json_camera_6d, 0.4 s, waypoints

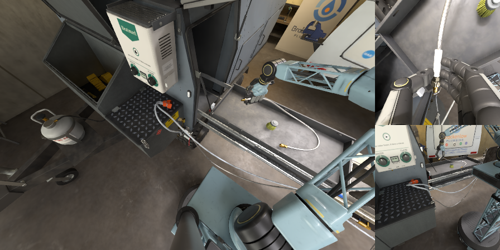R 445 -190 904, -1 38 92, 25 90 -37, 10, tips 0 -19 175, 30 15 178, 0 14 178, -30 16 177. Base. Camera 1852, 0 -51 -86
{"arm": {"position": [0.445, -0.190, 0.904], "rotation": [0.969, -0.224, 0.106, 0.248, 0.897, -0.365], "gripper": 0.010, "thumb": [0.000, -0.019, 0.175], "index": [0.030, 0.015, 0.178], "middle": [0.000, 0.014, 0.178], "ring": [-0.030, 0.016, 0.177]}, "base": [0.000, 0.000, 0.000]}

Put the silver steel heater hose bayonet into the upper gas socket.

{"arm": {"position": [0.334, -0.085, 0.900], "rotation": [0.857, -0.412, 0.311, 0.516, 0.695, -0.501], "gripper": 0.000, "thumb": [0.000, 0.017, 0.155], "index": [0.030, -0.006, 0.168], "middle": [0.000, -0.006, 0.169], "ring": [-0.030, -0.003, 0.169]}, "base": [0.000, 0.000, 0.000]}
